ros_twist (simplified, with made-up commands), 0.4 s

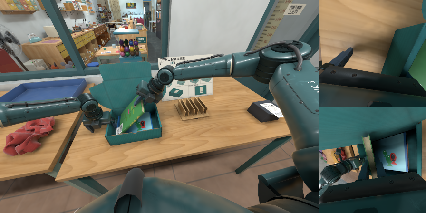R 526 5 158, 23 60 -77, 0 -79 -61, 18. L 522 209 19, 15 4 -99, -1 -100 -4, 110. Base. Head -11 41. Camera 111 -17 493, 74 -15 -66, -20 -98 0

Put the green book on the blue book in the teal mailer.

right_twist: {linear: {x: 0.000, y: -0.059, z: -0.092}, angular: {x: -0.38, y: 0.00, z: 0.00}}
right_gripper: {position: 0.025}
left_twist: {linear: {x: 0.000, y: 0.000, z: 0.000}, angular: {x: 0.00, y: 0.00, z: 0.00}}
left_gripper: {position: 0.110}
cmd_vel: {linear: {x: 0.000, y: 0.000}, angular: {z: 0.000}}
head: {pan: 0.00, tilt: 0.00}
